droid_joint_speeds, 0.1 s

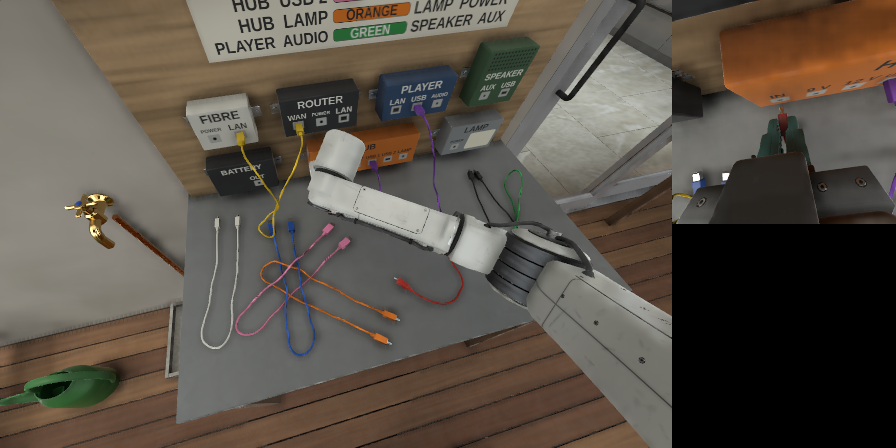R joints 33 50 -86 86 22 -70 57, 983 84 76, 55 0 -84, 0 -100 0, 11. Torso joints 494. Base. Head -14 57. Camera 510 178 602, 53 -13 -84, -24 -97 0

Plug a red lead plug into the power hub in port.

[0.00, 0.00, 0.00, 0.00, 0.00, 0.00, 0.00, 1.00, 0.000, 0.000, 0.000, 0.00, 0.00, 0.00]
